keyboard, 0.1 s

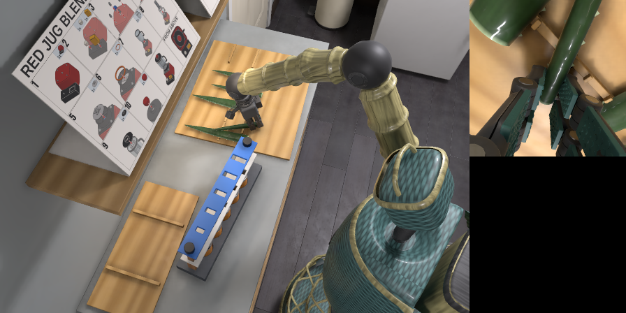R 70 1328 953, 27 96 6, -24 1 97, 17. Base. Camera 2223, 0 86 52, 100 0 0

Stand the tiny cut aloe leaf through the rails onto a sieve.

> r5 x2
